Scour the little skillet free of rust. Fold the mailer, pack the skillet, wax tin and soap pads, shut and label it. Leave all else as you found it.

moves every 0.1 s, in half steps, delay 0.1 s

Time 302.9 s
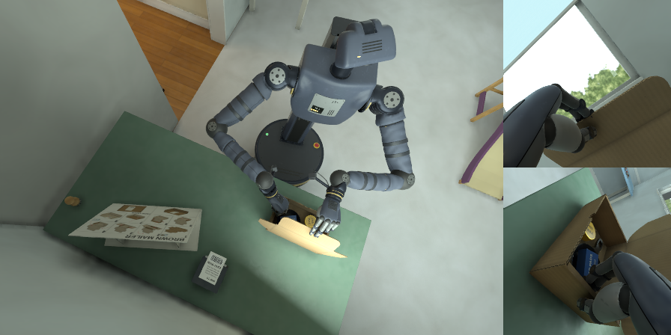C573 R538784287486592465592499460003t514537624i523555625m505555625r490542556l478541551e469745369 L565728261465555424522583551000t515458624i525446626m508446625r490458556l478458550e665743316

L505528510466508517500t506466481i493523489m497518489r499499500
L505532508469512516500
L505536503469514516500
L504540500469514519500
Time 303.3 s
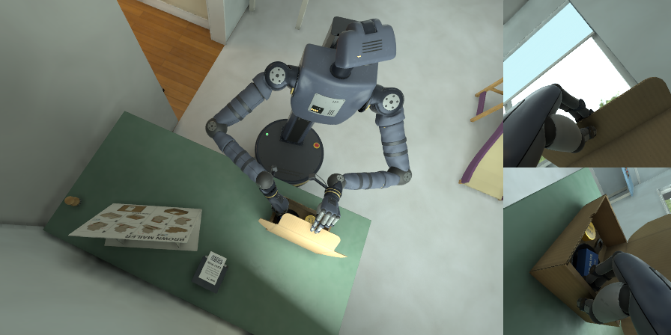C573 R538784287485592465592499460003t514537624i523555625m505555625r490542556l478541551e469744369 L566731264455530416514595527000t515458623i524446626m507446625r490457556l478458550e670753323

L504544498472514518500
L503550492475518517500
L500558488479522515500
L497564482488524509500
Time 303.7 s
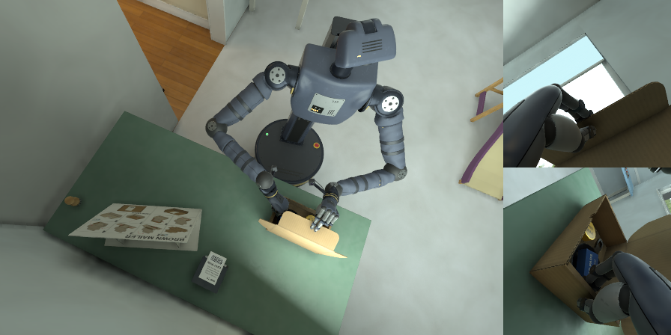C573 R538784287485592465592499460003t514537624i523555625m505555625r490542556l478541551e469744369 L567736265443505418502600504000t515457623i523445626m506446625r489457556l478458550e671760329

L494558475495524504500
L494542480499516502500
hold
hold
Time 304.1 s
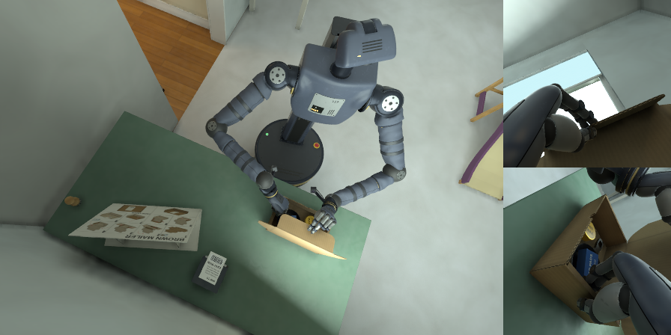C573 R538784287485592465592499460003t514537624i523555625m505555625r490542556l478541551e469744369 L566743263432494427496600495000t515458624i523447626m507445624r489457556l478458550e670759327

hold
R498514499t503520492i498491496m500490495 L499518494t504481492i498512495m499510495
R498512499t500501500i500499500m500499500 L498516496t500501500i500501500m500501500
R498508499t500499500i500501500m500501500 L499514497t500501500i500498500m500499500
R498506499t500498500i500503500m500503500 L499508497t500503500i499498500m500497500
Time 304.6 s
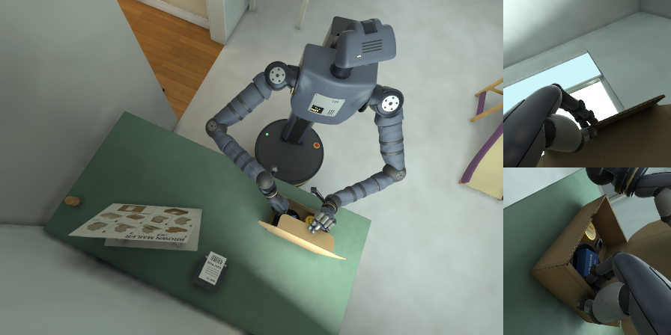C573 R538784287485593465592499460005t514536624i523555625m505555625r490542556l478541551e469744369 L566744263431494427496600495000t515459624i524446626m507444624r489457556l478458550e670759328

R498502499t500497500i500504500m500504500 L499504497t500503500i500496500m500497500
R497494501t501493500i500509500m500509500r500499502l500499502 L502500501t500508500i500489500m500493500r500501502l500501501
R495464508t501486500i501516500m500516500r500497503l500499504 L510492518t500516501i500485499m500484500r500500504l501502505
R489438517t501488500i501513500m501513500r500499506l500499503 L517484537t501516500i500485497m499481499r500501505l500501504
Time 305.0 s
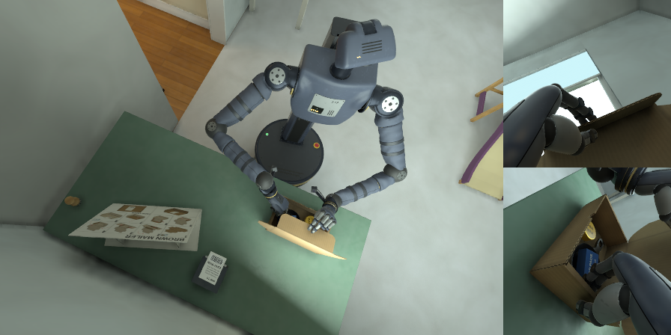C573 R538784287485593466592500460014t514532624i523560625m505560626r490542556l478541552e468744369 L566743264431496428497600497010t514463624i524438627m507438625r490457556l478459551e671759328

R485430517502504497500r500499504l501499505 L524478548i499487496m499484499r501503505l501502504e540490515
R484438514503508492500t500498500r500500503 L526476549503500499500i499492497m500496500r501503504l501501504e543486515
R482456506506516487500r500500502l501499504 L524480534511500493500t500502500i500497499m500505501r500502503l501501504
R482472498508524479500r500500502l500500502 L519486514520500487500i501504502m500508501r500500502l500499503
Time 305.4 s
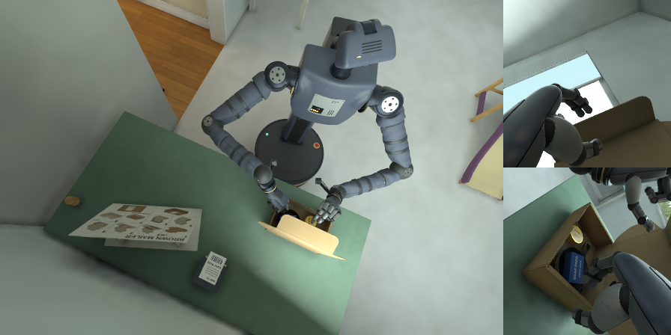C573 R535770290487593467590497457038t515520624i524573625m506573626r490540562l479540557e465738371 L571738274431497428498600498043t515479624i523421623m506419625r490460562l478461556e679757331

R482480496509526478500r500500502 L518490502525500483500i501506502r500500502l500500502
R482482496510526476500r500500502l500500501 L518494497528500482500i500506502
R482484496510528476500r500500502 L517494496529500480500r500500502
R480484497508528476500 L517492496530500479500
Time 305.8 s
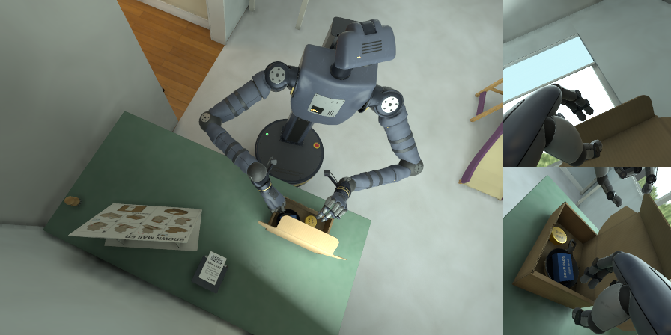C573 R531764290497597475579487441038t515520624i524573625m506573626r490540565l478539559e462737374 L575737275432519429510598516038t515480624i524425625m506427626r490460565l479461559e687752334

R480482497508528476500 L517494496530500479500
R480482497509526478500 L517496496530500479500
R482482496509526478500 L515494495532500480500
R482484496508528476500 L516494493532500480500
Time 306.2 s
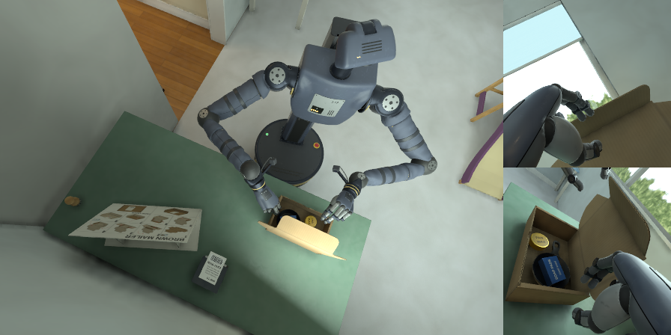C573 R528760289510598481562479425038t515520625i524573625m506573626r490540566l479539560e460737378 L578736275437544436525590537037t515480624i523427626m506427625r490460566l479461560e694740332

R479482496509528475500 L516496493532500480500e514418485
R479482499510526476500 L517496496532500480500e510416487
R480482497509526478500 L518496494530500479500
R480484497509528478500 L516496493530500479500
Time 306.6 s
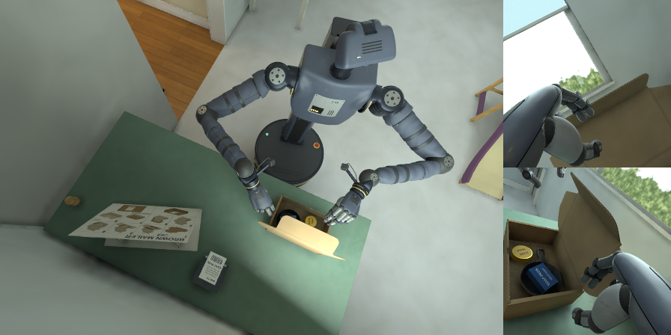C573 R524755289524596485541475412038t515520625i524573625m506573626r490540566l479539560e459737381 L582735274445566449537574556037t515480624i523427626m506427625r490460566l479461560e697724329

R480484497508528476500 L514496492532500480500
R482484498508526476500 L516496493532500480500
R479484499509526478500 L520498487533500485500
R481484500509526478500 L528502475533500492500
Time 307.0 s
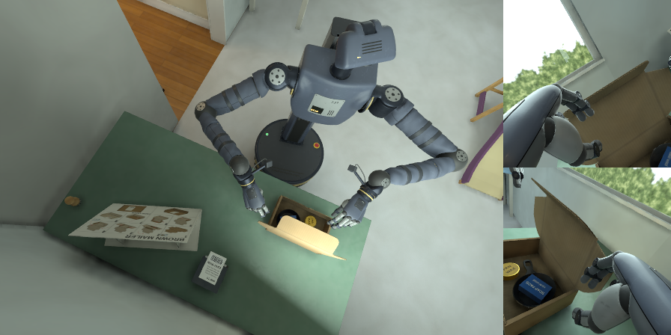C573 R520751288538591484517476404038t515520625i524573625m506573626r490540566l479539560e457737385 L586734273457584466547553571037t515480624i523427626m506427625r490460566l479461560e697710327

R482482498509528478500 L536508461532500501500
R482484498509528478500 L542510451532500508500
R482484498509526475500e493488512 L547512444534498514500
R482484498509526475500 L548512442534498517500
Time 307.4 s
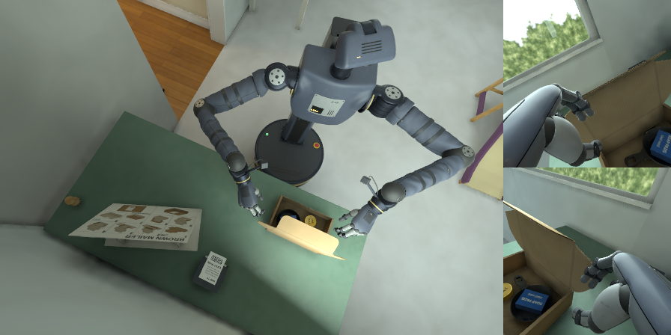C573 R516746288550585482494482402038t515520625i524573625m506573626r490540566l479539560e456736387 L593735266457589487548534581037t515480624i523427626m506427625r490460566l479461560e697705329

R479484499509528478500 L549514441533498516500
R480484497509526478500 L549514441533498516500
R483486494509524478500 L548514442533498516500
R482488484507524481500 L548514442532498517500e477514481
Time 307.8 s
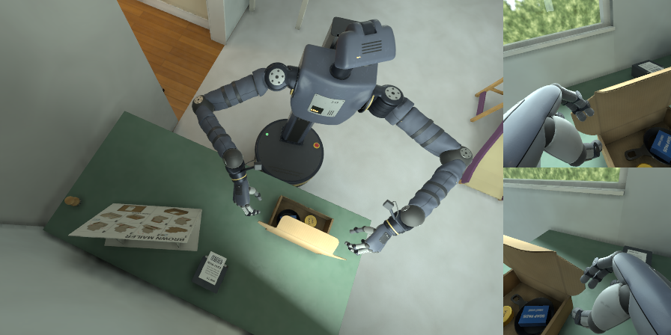C573 R513742287560576476472492404038t515520625i524573625m506573626r490540566l479539560e455734390 L604737254447584509543518589037t515480624i523427626m506427625r490460566l479461560e697708328

R482496453506516487500 L540514443530498516500e469514474
R485502429501506494500 L528514440528498512500e454514464
R492506445501502498500 L494516430518498509500e431514452
L467512428508500505500e414508449
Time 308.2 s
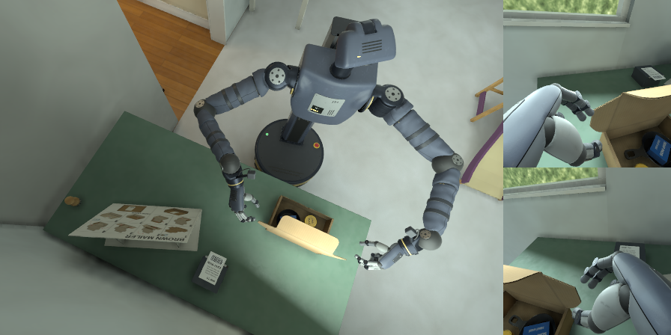C573 R509740278565571472460500408038t515520625i524573625m506573626r490540566l479539560e457736384 L612739242437573526541502591037t515480624i523427626m506427625r490460566l479461560e689712322

L470506458
hold
hold
L503502499
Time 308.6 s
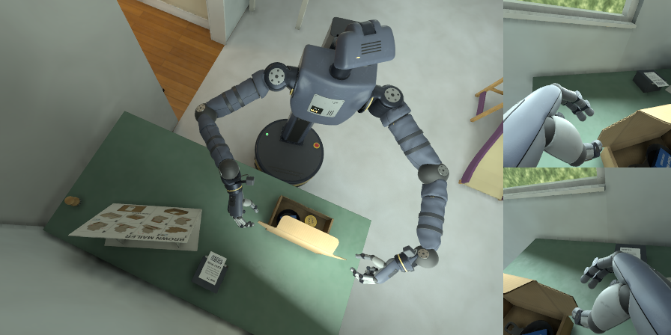C573 R508740275565571472460500409038t515520625i524573625m506573626r490540566l479539560e458736382 L607741232435571529541500591037t515480624i523427626m506427625r490460566l479461560e677713314

hold
hold
hold
R499502502 L500500500
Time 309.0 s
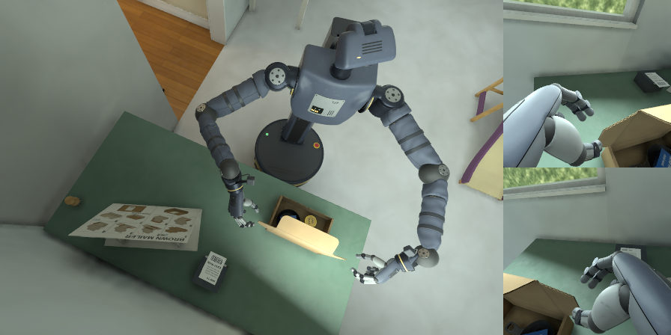C573 R509740275565571471460500409038t515520625i524573625m506573626r490540566l479539560e458736382 L607741232435571529541500591037t515480624i523427626m506427625r490460566l479461560e677713314

R499502502
hold
L498502499
hold
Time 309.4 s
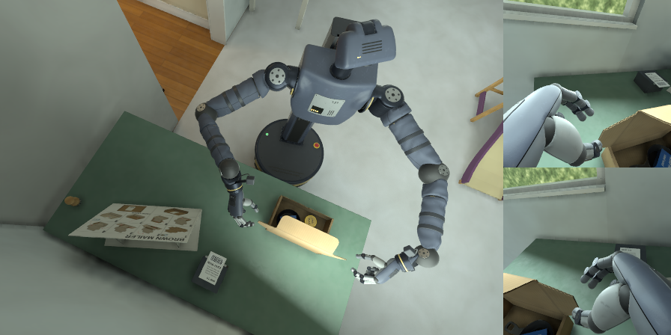C573 R509740275565571471460500409038t515520625i524573625m506573626r490540566l479539560e458736382 L607741232435571529541500591037t515480624i523427626m506427625r490460566l479461560e677713314

hold
Le499514502
Le496526500
L499504502e494532501
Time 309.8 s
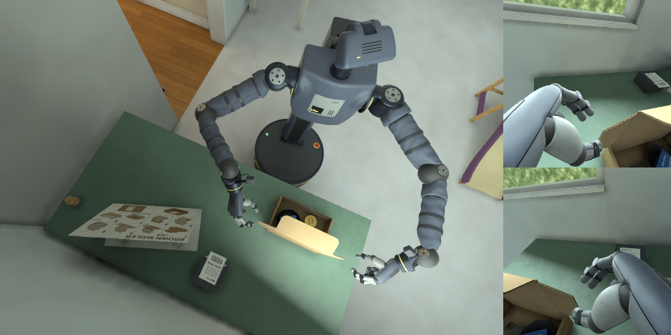C573 R509740275565571471460500409038t515520625i524573625m506573626r490540566l479539560e458736382 L607740232435571528540500591037t515480624i523427626m506427625r490460566l479461560e677715314

Le491532499
Le488532497
Le487530499
Le485528498
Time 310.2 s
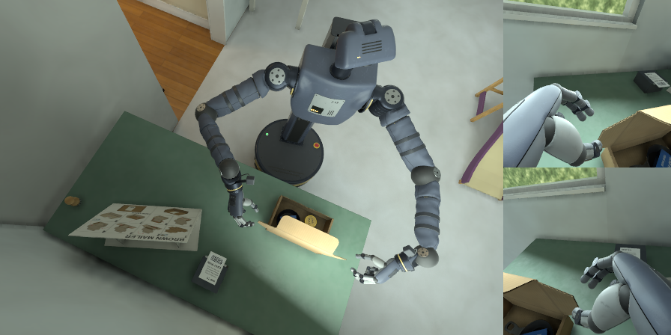C573 R509740275565571471460500409038t515520625i524573625m506573626r490540566l479539560e458736382 L607740232435571529540500591037t515480624i523427626m506427625r490460566l479461560e675722314

Le482528498
Le480526497
Le478526498
Le478524498
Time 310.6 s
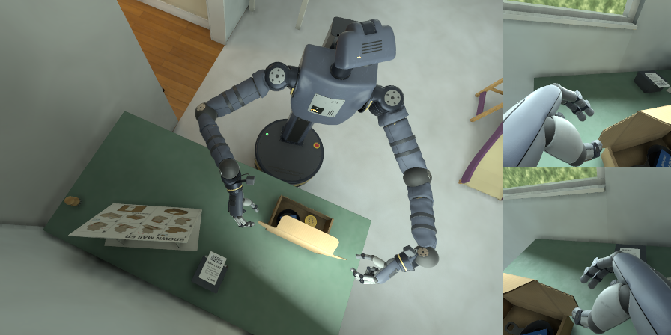C573 R509740275565571471460500409038t515520625i524573625m506573626r490540566l479539560e458736382 L607740232435571529540500591037t515480624i523427626m506427625r490460566l479461560e671729314

Le478520498
hold
hold
hold
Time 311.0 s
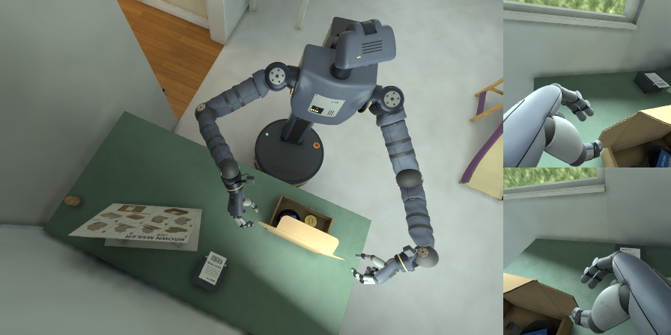C573 R509740275565571471460500409038t515520625i524573625m506573626r490540566l479539560e458736382 L607741232435571529540500591037t515480624i523427626m506427625r490460566l479461560e667733313

L500502500
hold
Re505510496
Re516532489
Re527550484
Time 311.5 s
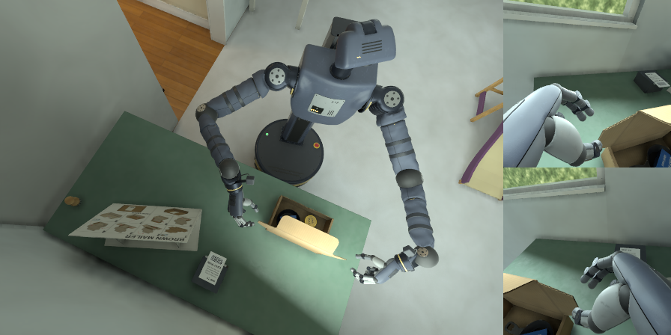C573 R509740275565571471460500409038t515520625i524573625m506573626r490540566l479539560e458737382 L607741232435571529540500591037t515480624i523427626m506427625r490460566l479461560e667733313

Re535556482
Re540556478
Re544554475
Re550554472
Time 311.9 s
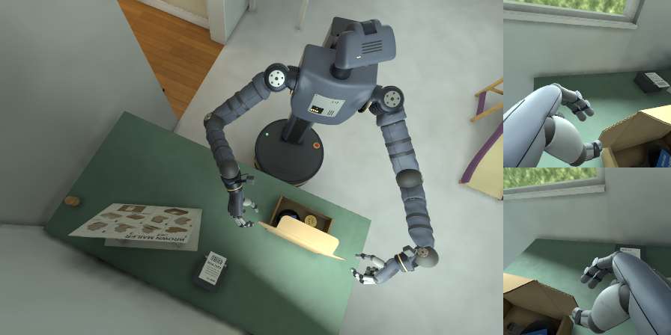C573 R508740275565571471460500409038t515520625i524573625m506573626r490540566l479539560e465749378 L607741232435571529541500591037t515480624i523427626m506427625r490460566l479461560e667733313

Re557550469
Re561546467
Re563540466
Re563534466
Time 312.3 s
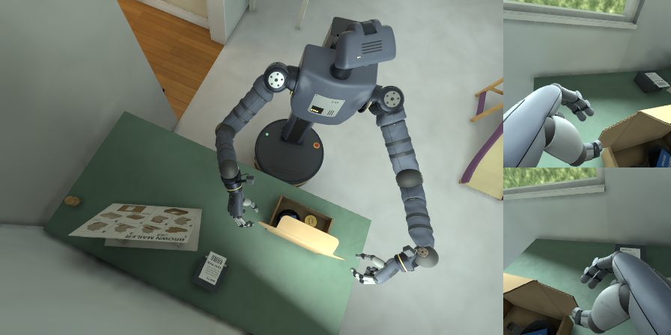C573 R508740275565570471460500409038t515520625i524573625m506573626r490540566l479539560e478760373 L607741232435571529541500591037t515480624i523427626m506427625r490460566l479461560e667733313

Re543518477
hold
hold
R503504499 L496504502
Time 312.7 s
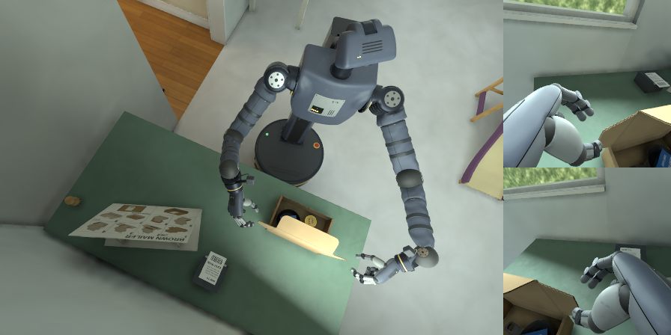C573 R509740275565571471459500409038t515520625i524573625m506573626r490540566l479539560e487765368 L607741232435571529541500591037t515480624i523427626m506427625r490460566l479461560e667733313

R516518489 L480516502
R529532480500502500500 L464530501
R532536480 L459534505
R531530484 L466530509
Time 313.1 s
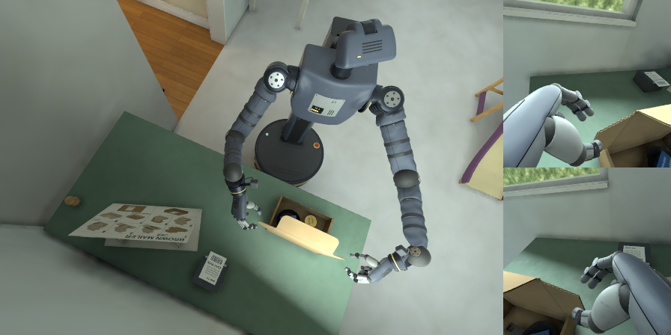C573 R513745273564571471459500409038t515520625i524573625m506573626r490540566l479539560e489767368 L602745232435571529541500591037t515480624i523427626m506427625r490460566l479461560e665735313

R529526487 L471528513
R528524489 L474524515
R516516493 L485516509
hold
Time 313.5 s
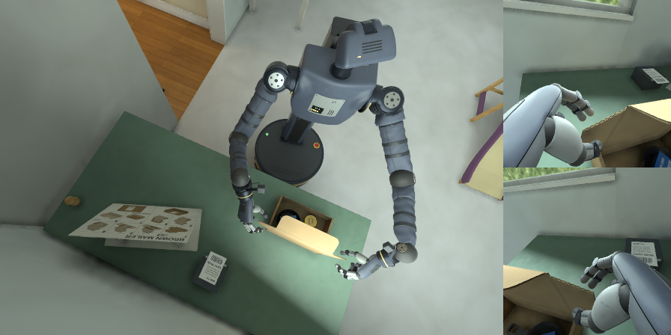C573 R519750270564571471459500409038t515520625i524573625m506573626r490540566l479539560e493769368 L596750235435571529541500591037t515480624i523427626m506427625r490460566l479461560e664739314

hold
L500502500500502500500
L500502500
hold
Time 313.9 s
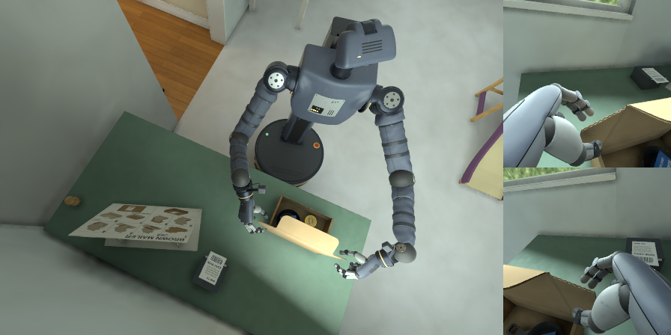C573 R519750270564571471459500409038t515520625i524573625m506573626r490540566l479539560e493770368 L595750235436571529541500591037t515480624i523427626m506427625r490460566l479461560e664740314

hold
hold
R502502501 L503502502
L503502502
R502502501
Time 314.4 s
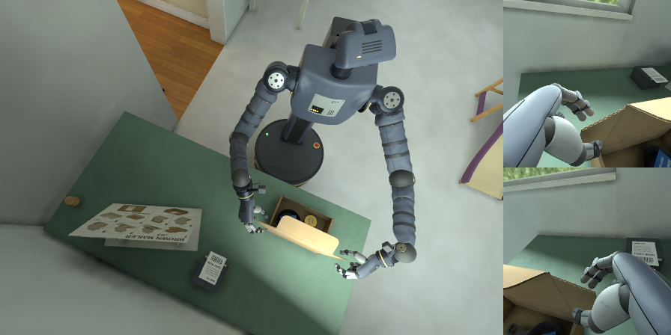C573 R519750270564571471459500409038t515520625i524573625m506573626r490540566l479539560e493770368 L596750235436571529541500591037t515480624i523427626m506427625r490460566l479461560e664740314

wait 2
Rt500505500i500497501m501495500 Lt500497500i500505500m500505500
Ri500496501 Lt500496500i500506500
Rt500505500i500495500m500494500 Lt500496500i500506500m500505500
Rt500505500i500493500m500494500 Lt500496500i500507500m500505500
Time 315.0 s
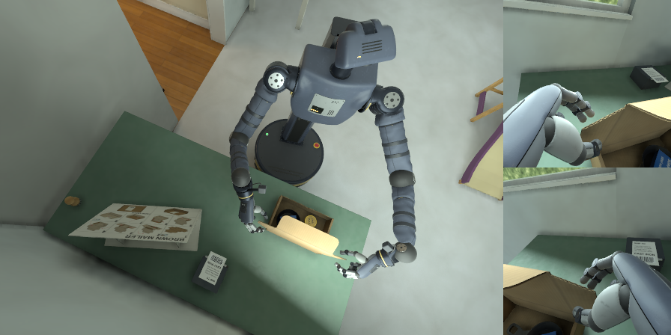C573 R519750270564571471459500409032t515524625i524571626m507570626r490540566l479539560e493770368 L596750235436571529541500591032t515478624i523431626m506430626r490460566l479461560e664740315

Rt500505500i500493500m500494500 Lt500496500i500506500m500505500
Rt500505500i500494500m500494500 Lt500496500i500507500m500506500
Rt500504500i500493500m500494500 Lt500496500i500507500m500506500
Rt500504500i500493500m500494500 Lt500496500i500507500m500506500
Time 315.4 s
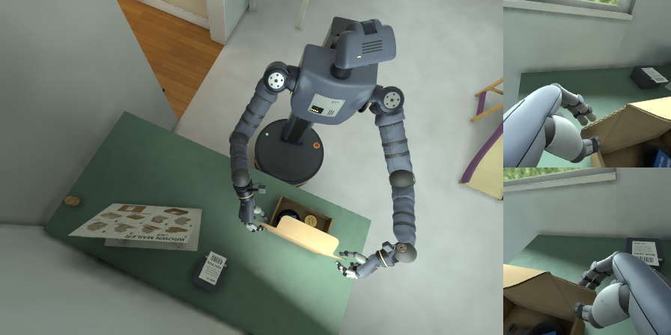C573 R519750270564571471459500409019t515529625i524563626m506563626r490540566l479539560e493770368 L596750235436571529541500591020t515473624i523438626m506436626r490460566l479461560e664740315

Rt500505500i500493500m500494500 Lt500495500i500507500m500506500
Rt500505500i500493500m500494500 Lt500495500i500507499m500506500
Rt500505500i500493500m500494500 Lt500495500m500506500
Rt500505500m500495499 Lt500495500m500506499
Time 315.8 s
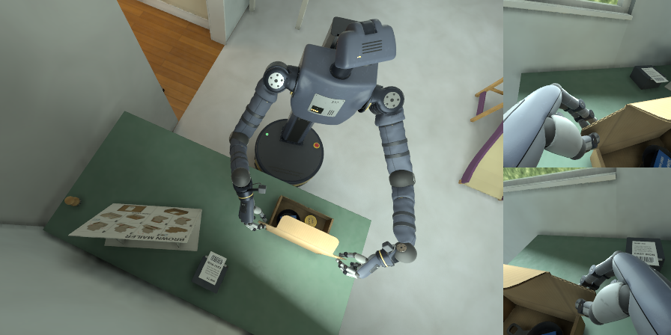C573 R519750270564571471459500409006t515535625i524556626m506556626r490540566l479539560e493770368 L596750235436571529541500591007t515468624i524447626m506444626r490460566l479461560e664740314

Rt500505500i499497499 Lt500496499i500502500m500502499
Rt501507498i498494498m499496498 Lt501483494i498508497m500506496r500499498l500499498
Rt502521491i496487495m499489494r500501498l500500498 Lt503471487i496515493m499511493r500500497l501500497
Rt504533483i495481491m498483490r500500497l501500497 Lt504467482i495518490m499514491l501499497
